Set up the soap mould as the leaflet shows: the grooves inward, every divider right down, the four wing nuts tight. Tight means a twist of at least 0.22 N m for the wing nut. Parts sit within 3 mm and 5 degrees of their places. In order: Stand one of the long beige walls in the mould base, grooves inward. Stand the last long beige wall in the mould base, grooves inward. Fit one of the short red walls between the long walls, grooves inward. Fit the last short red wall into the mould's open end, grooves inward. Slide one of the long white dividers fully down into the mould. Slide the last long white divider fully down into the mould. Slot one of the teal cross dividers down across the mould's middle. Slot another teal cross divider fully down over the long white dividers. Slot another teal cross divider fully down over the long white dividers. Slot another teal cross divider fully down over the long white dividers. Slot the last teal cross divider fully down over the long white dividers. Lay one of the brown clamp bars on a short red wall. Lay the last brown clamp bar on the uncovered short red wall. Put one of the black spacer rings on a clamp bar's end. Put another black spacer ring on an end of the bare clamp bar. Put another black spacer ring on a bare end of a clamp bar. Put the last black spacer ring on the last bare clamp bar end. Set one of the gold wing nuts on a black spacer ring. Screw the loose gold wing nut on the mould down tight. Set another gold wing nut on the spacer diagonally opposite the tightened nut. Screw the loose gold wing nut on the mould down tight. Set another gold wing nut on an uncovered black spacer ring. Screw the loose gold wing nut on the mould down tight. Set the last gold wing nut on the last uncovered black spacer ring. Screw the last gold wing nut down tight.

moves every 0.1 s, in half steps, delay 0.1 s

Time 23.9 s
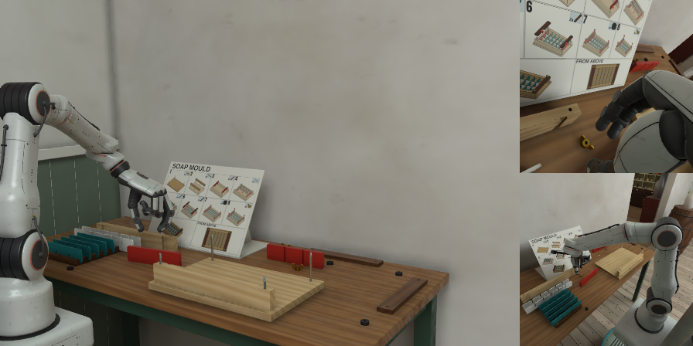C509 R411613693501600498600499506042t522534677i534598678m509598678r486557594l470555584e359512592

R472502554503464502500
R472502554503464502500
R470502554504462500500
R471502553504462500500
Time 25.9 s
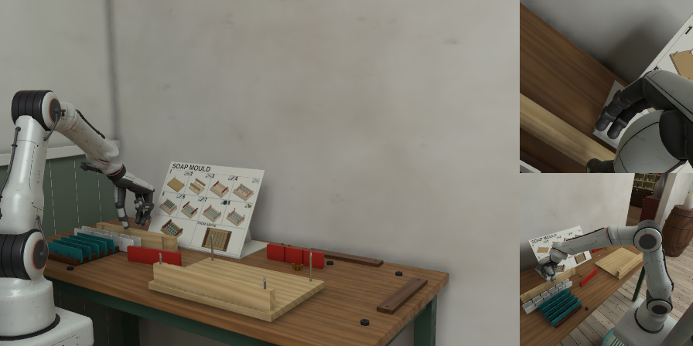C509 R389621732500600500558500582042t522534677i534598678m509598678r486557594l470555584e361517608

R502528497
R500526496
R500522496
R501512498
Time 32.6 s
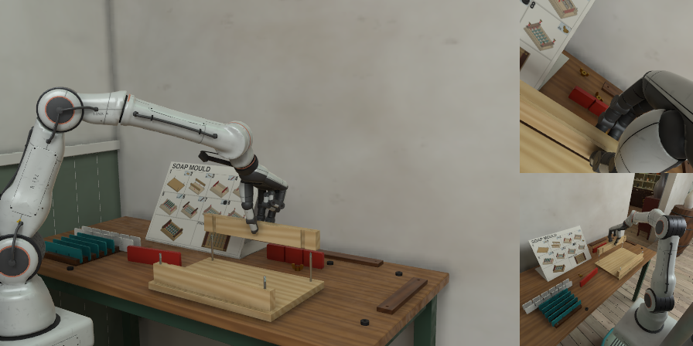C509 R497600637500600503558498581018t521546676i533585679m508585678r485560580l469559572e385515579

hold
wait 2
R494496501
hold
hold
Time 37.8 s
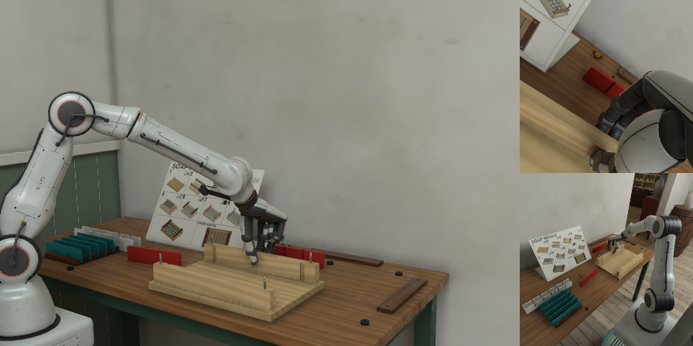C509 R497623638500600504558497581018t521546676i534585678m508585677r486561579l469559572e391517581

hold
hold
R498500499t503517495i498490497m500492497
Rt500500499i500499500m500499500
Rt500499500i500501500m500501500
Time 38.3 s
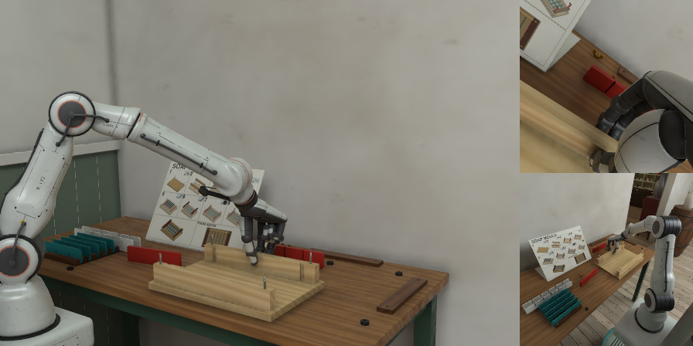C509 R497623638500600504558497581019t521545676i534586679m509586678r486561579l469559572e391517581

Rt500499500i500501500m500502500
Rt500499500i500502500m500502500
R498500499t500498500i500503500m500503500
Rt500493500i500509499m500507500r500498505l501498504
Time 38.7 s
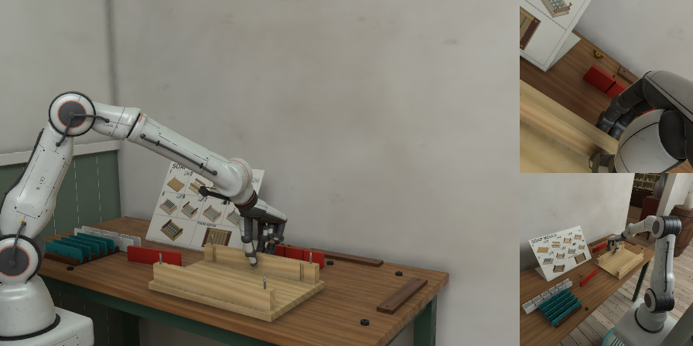C509 R497623638500600504558497581023t521543676i534588679m509588678r486561579l469559572e391517581

Rt500495500i500507499m500505500l500498504
Rt500497500i500504500r500498510l501497508
Rr500499507l500499505
R498486499t500501500i500499500r500500505l500500504
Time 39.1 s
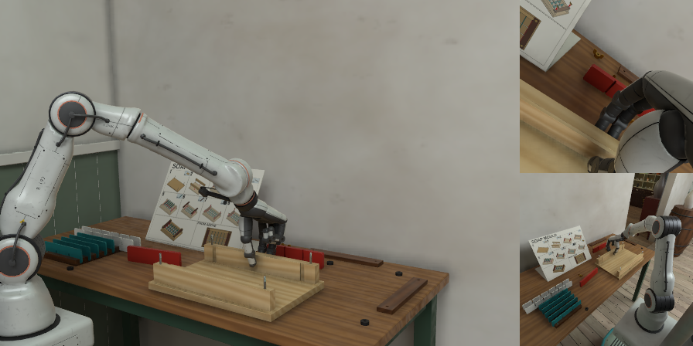C509 R497623638500600504558497581035t521538677i534595678m509594678r486558589l469556580e391517581

R498468499r500500503l501500502
R501446503i500498500m500499500r500499504l501499504
R508430510t501506499i500496499m500497499r500499502l501499502
R523438527499498502500t500502500i500498500m500498500r500499502l500499502
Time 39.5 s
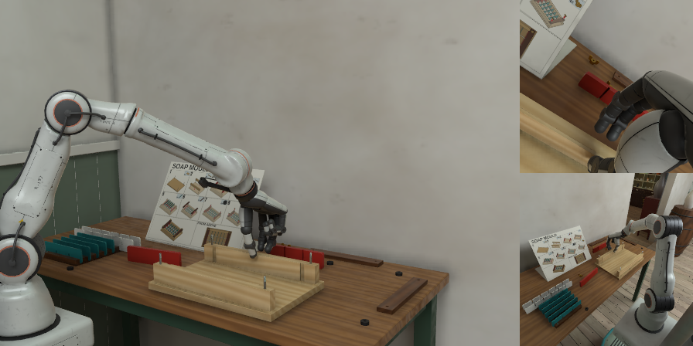C509 R498613639501600504558497581031t521540676i534592678m509593678r486557593l470556584e388516581

R544464550t501504499i500498499m500498499
R558498566497498501500t501509498i499495499m500496499r500501497l501501498
R563516572t500501500i500499500m500499500r500501500l501500501
R563522572498498499500t500503500i500499500m500498500r500500498l501501499
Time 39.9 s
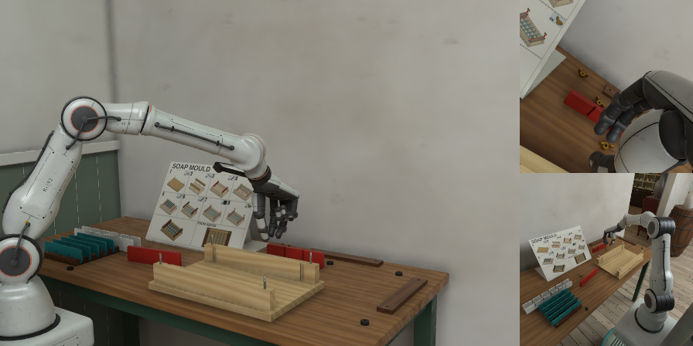C509 R507609650499600502557499582021t522547675i533588677m509589677r486557592l470556583e396520585

R563522569t499494502i500503501m500502501r500499502l500500502
R558520566499498497500l500500501
R550518556
R536520540t500499500
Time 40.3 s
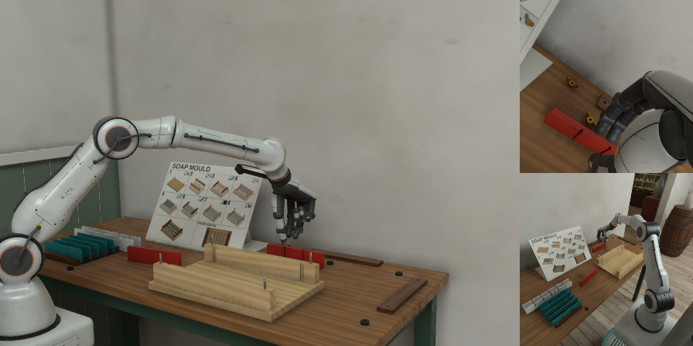C509 R520614664498600500556501583027t521542677i533591678m509591678r486557593l470556584e411533594

R519524522
R507520512
hold
R498502499
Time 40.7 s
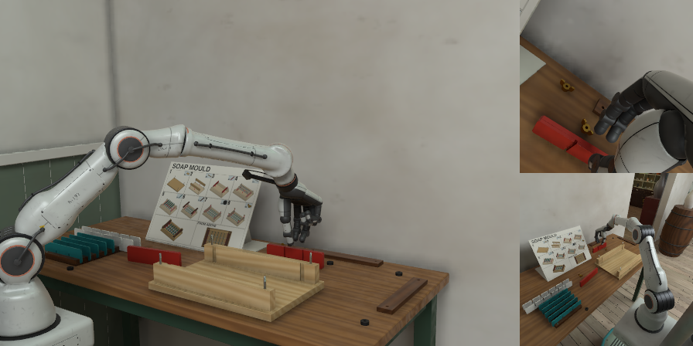C509 R524619669499600500556500583027t521542677i533591678m509591678r486557594l470555585e417539598

hold
hold
hold
R497510501
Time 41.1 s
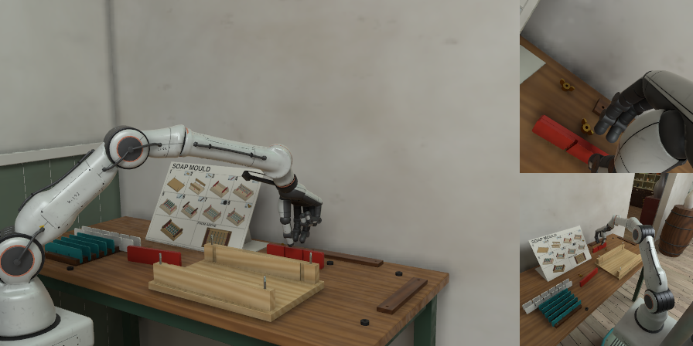C509 R525619669500600501556500583027t521542677i533591678m509591678r486557594l470555585e416539598

R497522501
R497530501500498500500
R497528501
R498526499
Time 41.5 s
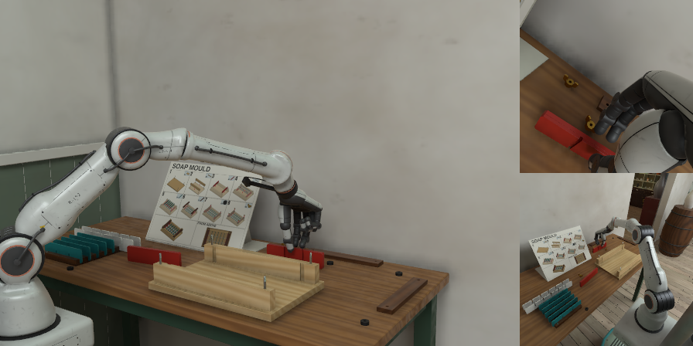C509 R524624669500600500555500583027t521542677i533591678m509591678r486557594l470555585e417540598

R498522499
R498512499
hold
hold
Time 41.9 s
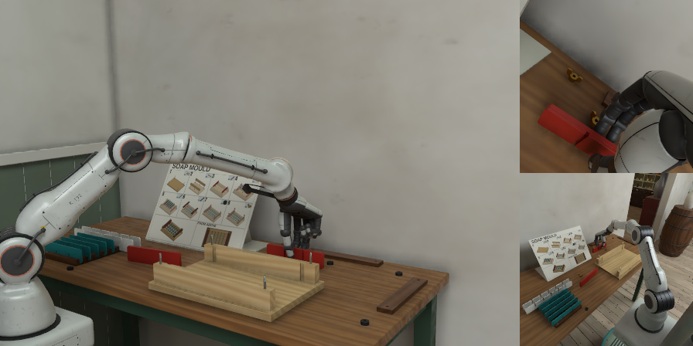C509 R524628669500600501555500583027t521542677i533591678m509591678r486557594l470555585e418541598

Rt500503500i500497500m500497500
Rt500505500i500495500m500495500
Rt500505500
Rt500505500i500495500m500495500
Rt500504500i500495500m500495500
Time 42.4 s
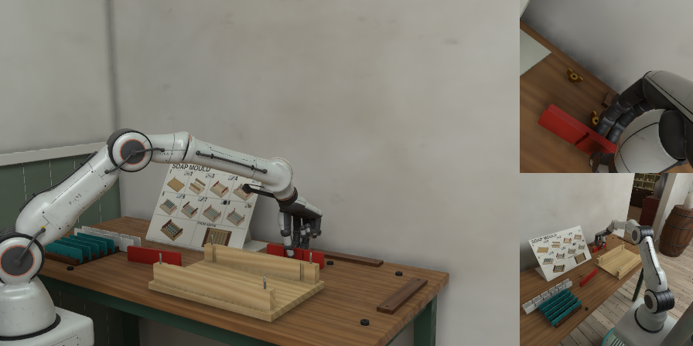C509 R524628669500600501555500583019t521546677i533587678m509586678r486557594l470555585e418541598

Rt500504500i500495500m500495500
Rt500504500i500495500m500495500
Rt499500500i500495500m500495500
Rt500506498i500497499m500498499
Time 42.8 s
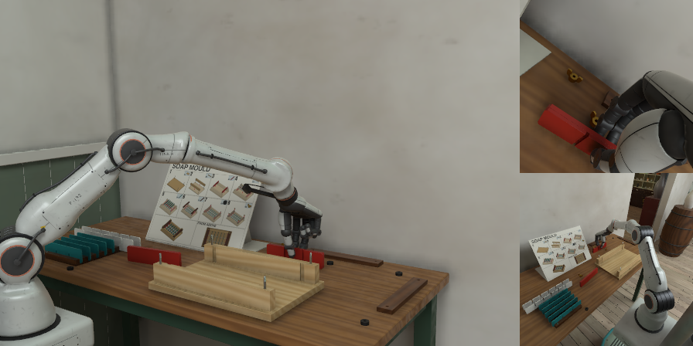C509 R524628669500600501555500583010t522550677i533581678m509581678r486557594l470555585e418541598

R497500498t502519494i499492497m500493496r500501497l500501497
Rt503532488i497488494m499489493r500500496l501500496
Rt504533487i497485494m499486493r500500496l501501496
R498494499t504533487i497484494m499484493r500500496l501501496
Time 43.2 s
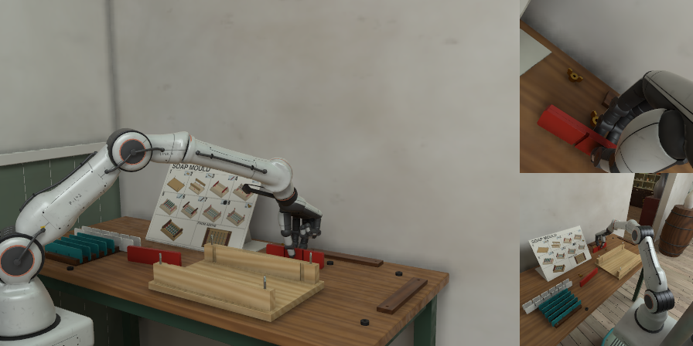C509 R524628669500600501555500583006t521552676i534580678m509580678r486557591l470556582e418541598

R498478499t504532487r500500496
R500460500m499484492r500501496l501501497
R497454501r500501496l500501497
R498462499
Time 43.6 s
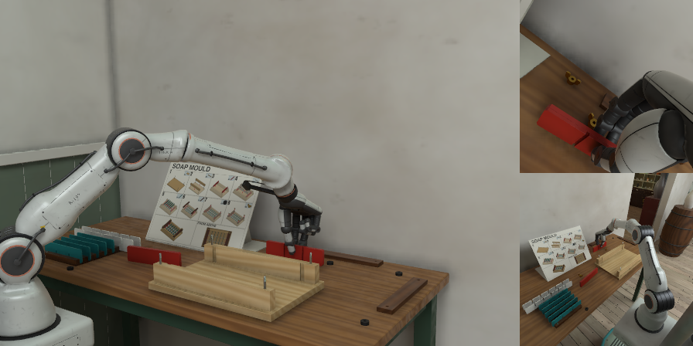C509 R524625669500600501555500583006t522553676i534579678m509580678r486557586l470557578e417540598

R497478501r499501496l500501497
R498492499
Rr499501497l500501497
hold
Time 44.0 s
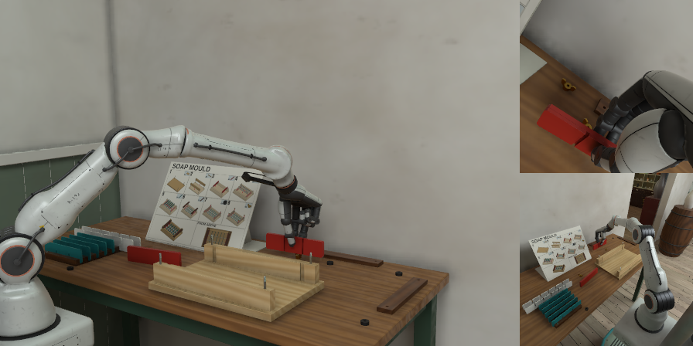C509 R524620669500600501555500583006t522553676i534579678m509580678r486558582l470559574e417539598

R498494499i496484493r500502498
R498474499
R497450498500502500500
R491426487501508498500
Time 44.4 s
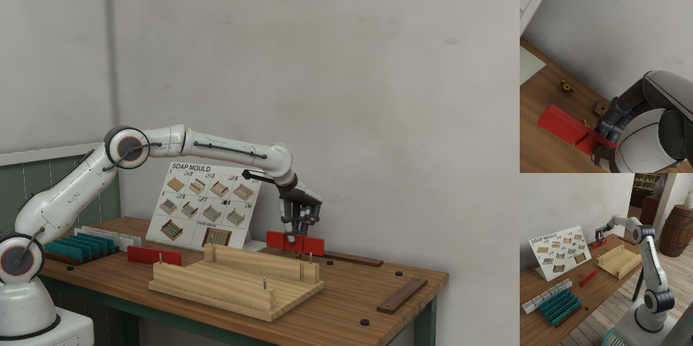C509 R525616669500600501555500583006t522553676i533579678m509580678r486560580l469559572e416539598

R484420473500516500500
R478440457500526500500
R473470447500534500500
R469490442500536500500
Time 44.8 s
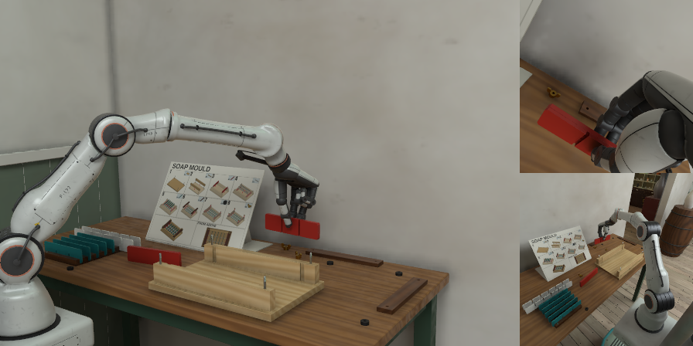C509 R521603662500600501568499574006t522553676i533579678m509580678r486560579l469559572e409531594

R469496442498536499500
R469500442498536499500
R469498444498536499500
R469498442497536501500
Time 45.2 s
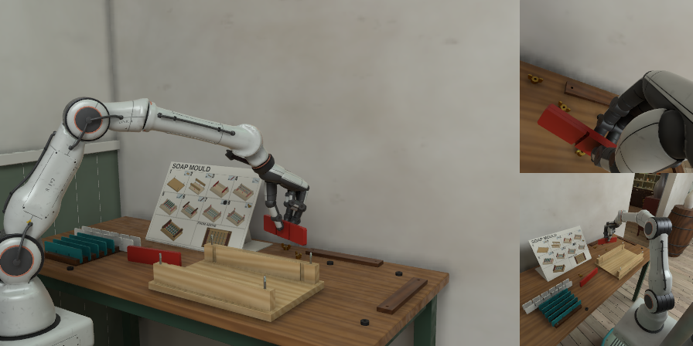C509 R515603649501600502585498552006t522553676i533579678m509580678r486560579l469559572e396521588

R469500442497536501500
R471500441497536501500
R476500442497536501500
R480500439497538501500
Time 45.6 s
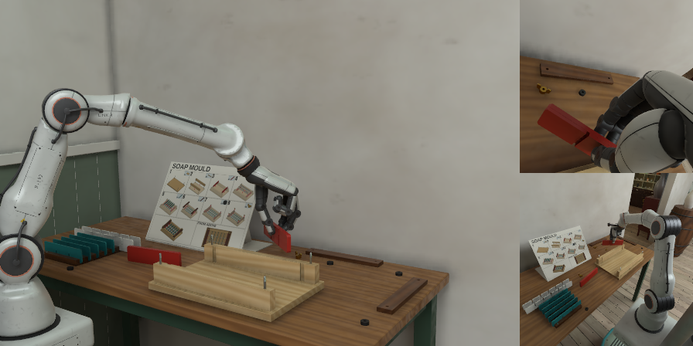C509 R509603636502600502596498526006t522553676i533579678m509580678r486560579l469559572e385515584

R484500440497538501500
R489500440497536501500
R494500439497536501500
R500502438497536501500
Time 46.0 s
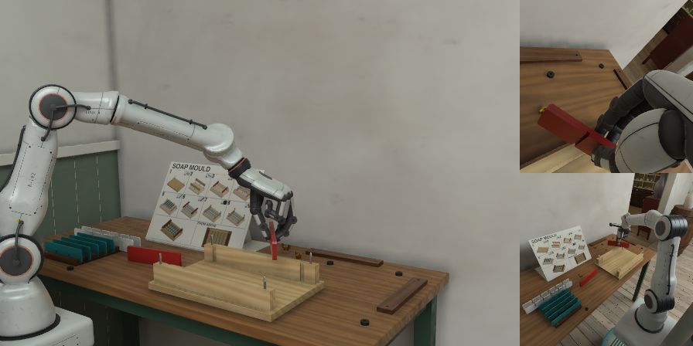C509 R507603623502600502600498498006t522553676i533579678m509580678r486560579l469559572e379513581

R504502438497538501500
R507502438497538501500
R511502438496536500500
R513502435496536500500
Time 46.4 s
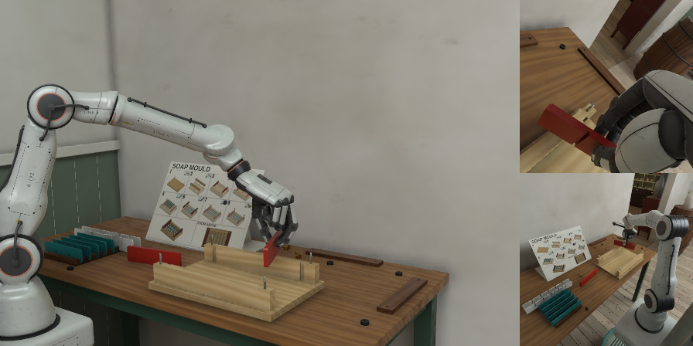C509 R508603610503600501595497470006t522553676i533579678m509580678r486560579l469559572e379513580

R514502438497538501500
R512500444497534501500
R510504454497526501500
R507514471497518501500t505532487r500501500
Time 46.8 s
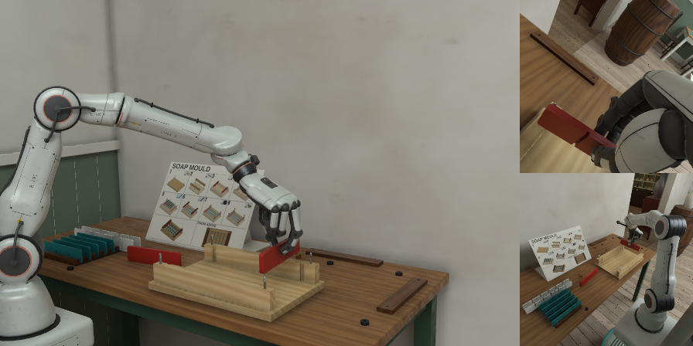C509 R511604597503600499584497446006t522553676i533579678m509580678r486560579l469559572e383514581

R503524485
R499518494497502501500
hold
hold
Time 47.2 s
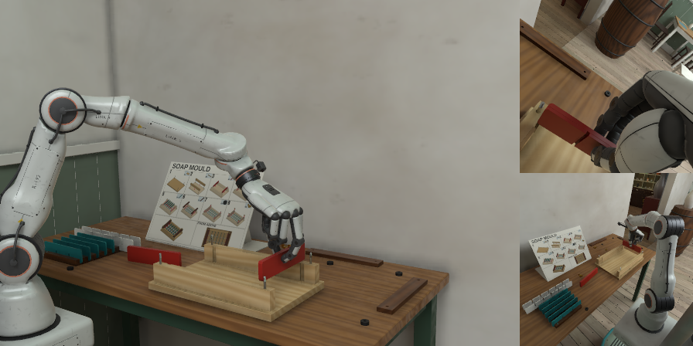C509 R512607594503600498581497442006t522553676i533580678m509580678r486561580l469559572e385515581

hold
R500498500
R500502500
R498506499
R498508499
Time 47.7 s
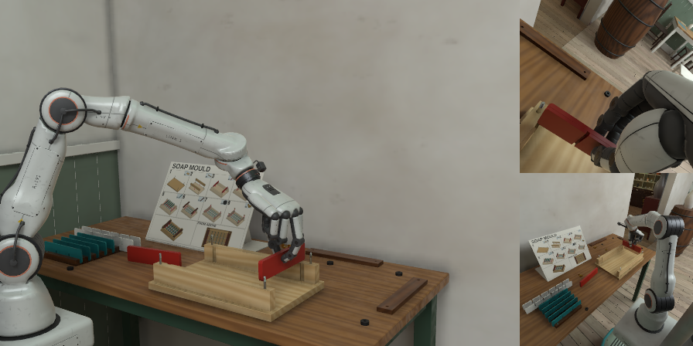C509 R512608594503600498581497442006t522553676i533580678m509580678r486561580l469559572e386515581

R498508499499498502500
R498508499
R498506499
R498506499
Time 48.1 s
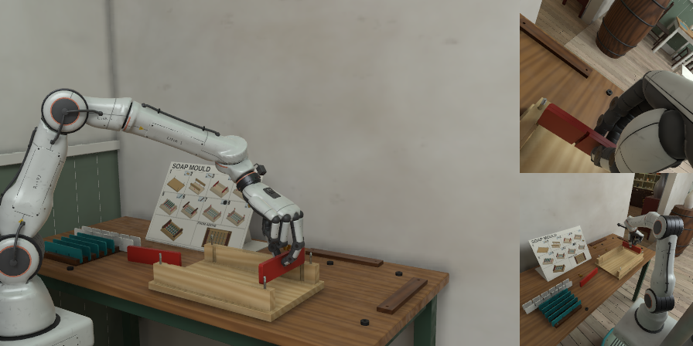C509 R512610594502600498582497442006t522553676i533580678m509580678r486561580l469559572e387515581

R498506499
R498508499
R498506499
hold
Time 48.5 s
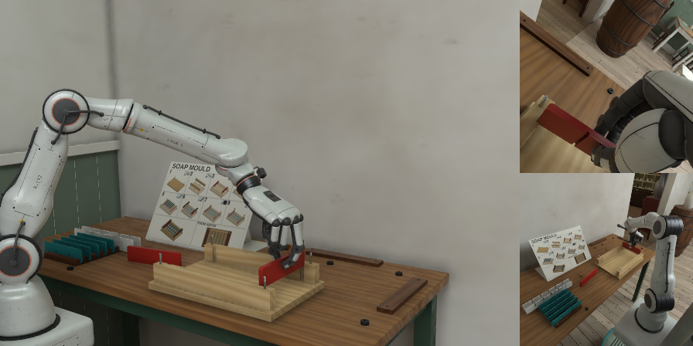C509 R512612594502600498582497442006t522553676i533580678m509580678r486561580l469559572e387516581

hold
R497498501
hold
R500500500
R500510500
R498522499
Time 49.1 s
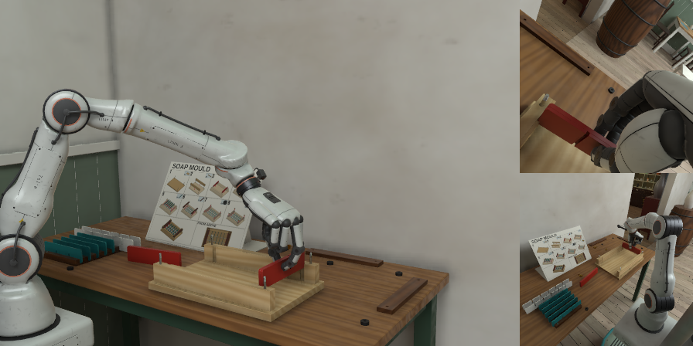C509 R512613594502600498582497442006t522553676i533580678m509580678r486561580l469559572e387516582

R497528501
R497528501
R497526501
R498522499
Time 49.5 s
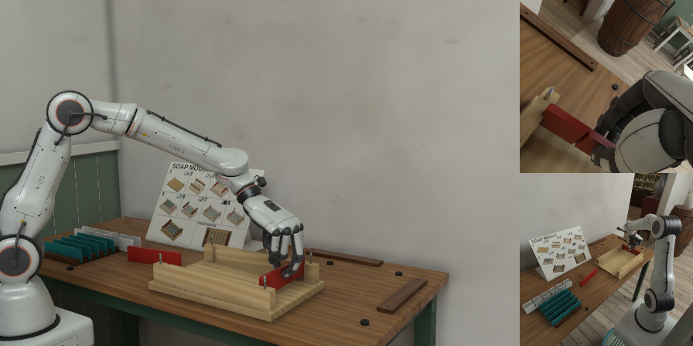C509 R512618594502600498582497442006t522553676i533580678m509580678r486561580l469559572e389517582

R498516499
R498512499
hold
hold
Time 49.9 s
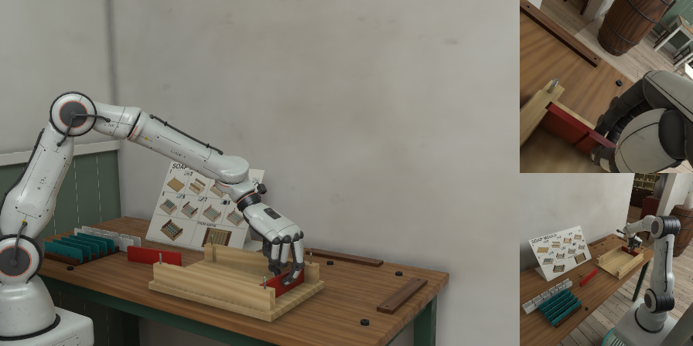C509 R512623594502600498582497442006t522553676i533579678m509579678r486561580l469559572e391517583

hold
R497504501
R498506499
hold
hold
R500498500
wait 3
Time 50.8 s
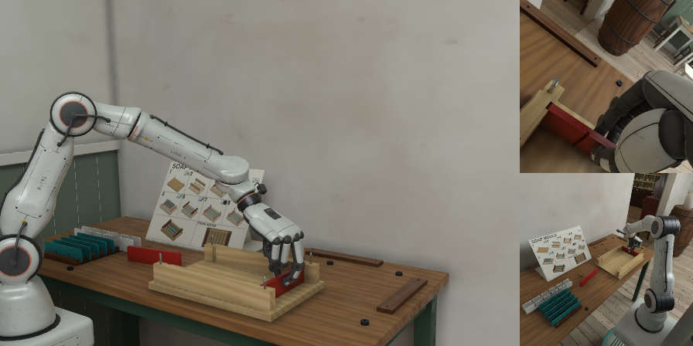C509 R512623594502600498582497442006t522552676i533580678m508580678r486561580l469559572e391517583

R498500499t504528489i497487495m498486493
Rt502512496i499494498m499494497
Rt500499500i500501500m501500500
Rt500499500m501501500
Rt500499500i500502500m500502500
Rt500499500i500502500m500502500
Rt500496500i500504500m500505500r500500501l500500501
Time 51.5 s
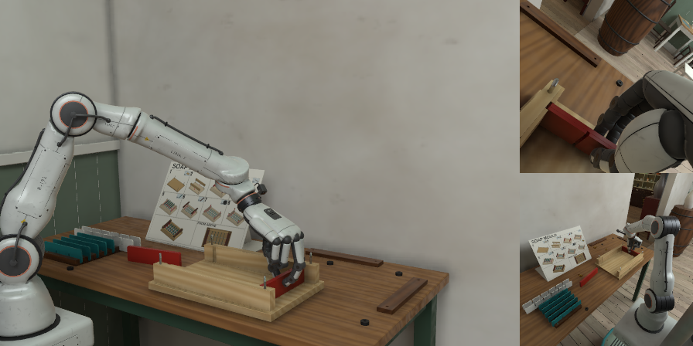C509 R512623594502600498582497442011t522550677i534582678m509582678r486561580l469559572e391517583

Rt500494500i500506500m500506500r500497504l500499502
Rr500497509l501497507
Rt500498500r500499506l501498504
R498496499r500499504l501498507
